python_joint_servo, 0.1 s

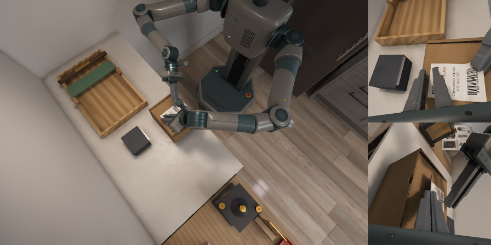R joints 81 41 -80 120 -135 42 -13, 670 0 156, 59 69 -42, 63 -7 77, 0. L joints 92 28 -81 76 -74 61 -41, 768 19 162, 21 -64 -74, -98 -12 -17, 14. Torso joints 606. Base. Camera 928 314 1069, -22 -22 -95, -68 73 -1
right.servo_j([1.406, 0.719, -1.396, 2.093, -2.353, 0.735, -0.226])
right.gripper.move(0.000)
left.servo_j([1.603, 0.486, -1.410, 1.334, -1.285, 1.070, -0.715])
left.gripper.move(0.014)
torso.move(0.606)
base.move(0.000, 0.000, 0.000)

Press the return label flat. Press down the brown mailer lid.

right.servo_j([1.407, 0.718, -1.396, 2.094, -2.351, 0.737, -0.226])
left.servo_j([1.584, 0.490, -1.413, 1.344, -1.294, 1.053, -0.719])
